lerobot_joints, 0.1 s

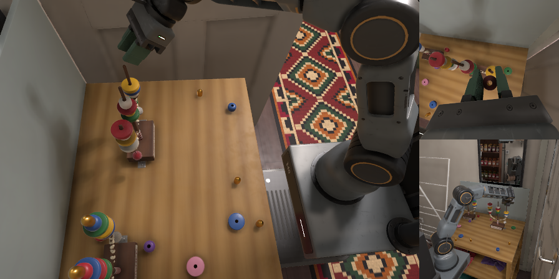R joints 36 25 83 47 54 102, 586 -245 280, 67 24 -71, 34 -94 0, 26. Torso joints 429. Base. Camera 478 187 716, -9 -43 -90, -99 9 6
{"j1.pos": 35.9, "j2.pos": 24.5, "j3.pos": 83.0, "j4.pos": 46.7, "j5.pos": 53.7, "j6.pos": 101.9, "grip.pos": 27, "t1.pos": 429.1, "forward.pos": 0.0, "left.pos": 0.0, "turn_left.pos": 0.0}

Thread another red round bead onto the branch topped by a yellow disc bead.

{"j1.pos": 35.0, "j2.pos": 25.7, "j3.pos": 81.4, "j4.pos": 46.2, "j5.pos": 53.4, "j6.pos": 103.2, "grip.pos": 0, "t1.pos": 429.0, "forward.pos": 0.0, "left.pos": 0.0, "turn_left.pos": 0.0}
